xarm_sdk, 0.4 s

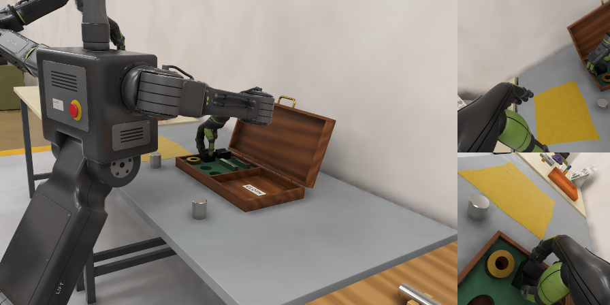R 520 114 61, 1 0 -100, 26 97 0, 43, tips 14 18 124, 23 76 125, 6 76 125, -10 43 56, -22 42 50. L 311 398 404, 0 0 -100, -100 0 0, 96, tips 15 12 123, 21 -106 124, 4 -106 125, -13 -107 122, -28 -104 102. Base. Camera -559 -951 522, 72 63 -29, 67 -74 4
right.set_servo_cartesian([520.0, 114.0, 60.7, -179.9, 0.4, 164.9])
right.set_gripper_position(385)
right.move_thumb(14.2, 17.7, 124.3)
right.move_index(23.4, 76.1, 125.1)
right.move_middle(5.7, 76.3, 125.4)
right.move_ring(-10.4, 43.2, 55.8)
right.move_little(-22.1, 42.1, 50.5)
left.set_servo_cartesian([310.6, 398.2, 404.4, 179.9, -0.1, -90.0])
left.set_gripper_position(850)
left.move_thumb(15.0, 12.0, 123.1)
left.move_index(21.1, -105.7, 124.2)
left.move_middle(4.0, -106.2, 125.3)
left.move_ring(-12.6, -106.9, 121.5)
left.move_little(-28.1, -104.4, 102.2)
base.move(0.0, 0.0, 0.0)

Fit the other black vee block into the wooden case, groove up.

right.set_servo_cartesian([519.4, 113.5, 52.9, -179.8, 0.4, 164.9])
right.set_gripper_position(266)
right.move_thumb(14.8, 23.2, 123.3)
right.move_index(23.5, 73.7, 124.6)
right.move_middle(5.8, 73.8, 124.9)
right.move_ring(-10.8, 42.7, 55.4)
right.move_little(-21.7, 42.1, 50.4)
left.set_servo_cartesian([310.3, 398.2, 404.5, 179.9, -0.1, -90.0])
